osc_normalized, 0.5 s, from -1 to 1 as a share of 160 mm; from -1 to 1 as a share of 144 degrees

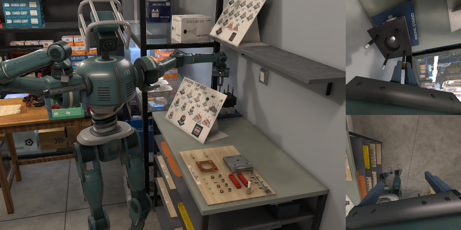R 360 -298 418, 0 0 -100, 0 -100 0, 110. L -55 845 206, -21 25 -95, -76 -65 0, 11. Base. Camera 1400 -588 842, -75 54 -40, 58 82 1

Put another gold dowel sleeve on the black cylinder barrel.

[0.000, 0.000, 0.000, 0.000, 0.000, 0.000, -1.00, 0.000, -0.001, -0.056, 0.000, 0.000, 0.000, 0.84, 0.000, 0.000, 0.000]
